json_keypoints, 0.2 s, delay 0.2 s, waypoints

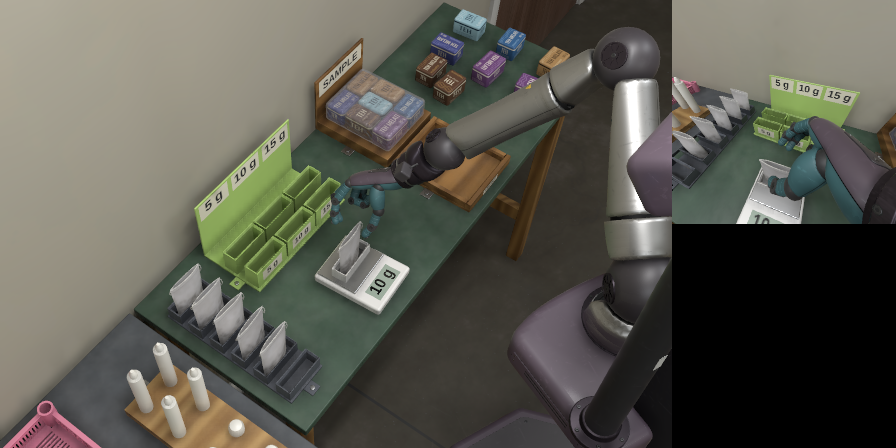R 513 250 160, -27 49 -83, 88 47 0, 48, tips 15 15 124, 24 78 126, 6 78 125, -10 40 66, -22 39 59. Base. Camera -320 757 1497, 51 -29 -81, -49 -87 0
{"arm": {"points": [545.4, 190.9, 259.2, 483.6, 234.0, 159.9, 543.3, 265.9, 159.7], "thumb": [15.1, 15.3, 124.5], "index": [23.6, 78.0, 125.5], "middle": [6.1, 78.0, 125.5], "ring": [-9.8, 40.4, 65.9], "little": [-21.6, 39.3, 59.4]}, "base": [0.0, 0.0, 0.000]}

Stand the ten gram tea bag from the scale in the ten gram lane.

{"arm": {"points": [545.3, 190.2, 252.8, 491.5, 238.2, 153.7, 535.4, 261.7, 153.8], "thumb": [15.0, 20.8, 123.5], "index": [23.6, 68.3, 125.6], "middle": [6.1, 68.6, 125.5], "little": [-21.2, 39.1, 58.9]}, "base": [-0.9, -0.4, 0.000]}
